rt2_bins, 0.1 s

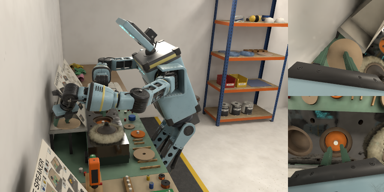R 428 136 173, -1 0 -100, -26 97 0, 26. L 654 403 259, 28 -44 -85, -86 -50 -2, 50. Base. Camera 556 1639 835, -23 -91 -34, -97 24 3

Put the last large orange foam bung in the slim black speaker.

0 128 128 128 128 128 128 196 128 128 128 128 128 128 157 119 130 128
